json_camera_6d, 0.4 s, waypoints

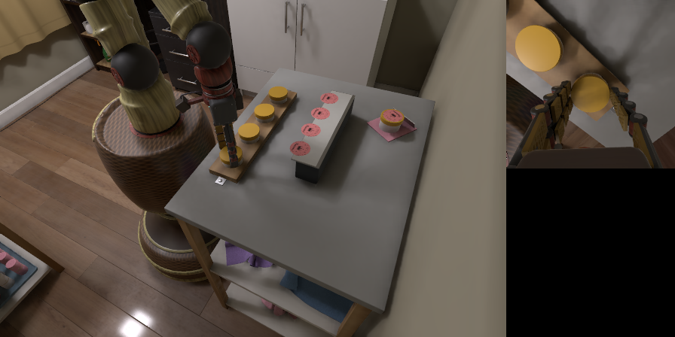R -59 -47 763, 8 65 75, 29 71 -64, 57. Base. Camera 601, -7 -65 -76
{"arm": {"position": [-0.059, -0.047, 0.763], "rotation": [0.953, -0.273, 0.133, 0.293, 0.707, -0.644], "gripper": 0.057}, "base": [0.000, 0.000, 0.000]}

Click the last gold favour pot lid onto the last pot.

{"arm": {"position": [-0.059, -0.039, 0.775], "rotation": [0.953, -0.272, 0.134, 0.293, 0.710, -0.640], "gripper": 0.048}, "base": [0.000, 0.000, 0.000]}
